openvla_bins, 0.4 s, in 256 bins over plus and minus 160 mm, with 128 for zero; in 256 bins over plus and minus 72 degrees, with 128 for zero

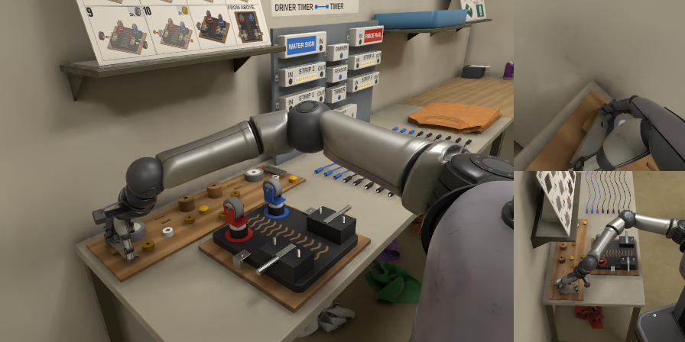R -277 155 700, -7 95 30, -69 -26 67, 76, tips 13 -4 105, 20 85 105, 5 85 105, -8 34 52. Base. Camera 426, -5 -91 -40

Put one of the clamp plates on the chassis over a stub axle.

130 121 125 129 126 127 193 128 128 128 128 128 128 128 127 128 128 128 126 128 128 128
